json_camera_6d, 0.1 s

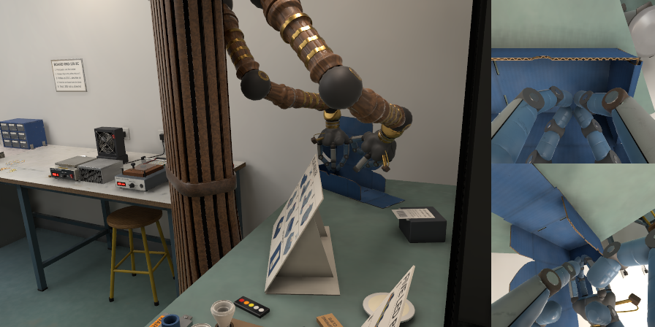R 457 2 1630, -17 53 83, -69 -67 28, 15, tips 0 0 179, 34 0 132, 0 35 132, -34 0 133. L 388 15 1869, 9 95 30, -98 2 22, 10, tips 0 15 179, 15 0 178, 0 -15 179, -14 0 178. Base. Camera 629, -5 -96 -27
{"right": {"position": [0.457, 0.002, 1.630], "rotation": [-0.705, 0.526, -0.475, -0.688, -0.669, 0.281], "gripper": 0.015, "thumb": [0.000, 0.000, 0.179], "index": [0.034, 0.000, 0.132], "middle": [0.000, 0.035, 0.132], "ring": [-0.034, 0.000, 0.133]}, "left": {"position": [0.388, 0.015, 1.869], "rotation": [-0.199, 0.312, -0.929, -0.976, 0.023, 0.217], "gripper": 0.010, "thumb": [0.000, 0.015, 0.179], "index": [0.015, 0.000, 0.178], "middle": [0.000, -0.015, 0.179], "ring": [-0.014, 0.000, 0.178]}, "base": [0.000, 0.000, 0.000]}

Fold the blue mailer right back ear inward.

{"right": {"position": [0.456, 0.002, 1.630], "rotation": [-0.704, 0.527, -0.476, -0.689, -0.668, 0.279], "gripper": 0.015, "thumb": [0.000, 0.000, 0.179], "index": [0.034, 0.000, 0.132], "middle": [0.000, 0.035, 0.132], "ring": [-0.034, 0.000, 0.133]}, "left": {"position": [0.390, 0.039, 1.877], "rotation": [-0.202, 0.311, -0.929, -0.974, 0.034, 0.223], "gripper": 0.009, "thumb": [0.000, 0.015, 0.179], "index": [0.015, 0.000, 0.178], "middle": [0.000, -0.015, 0.179], "ring": [-0.014, 0.000, 0.179]}, "base": [0.000, 0.000, 0.000]}
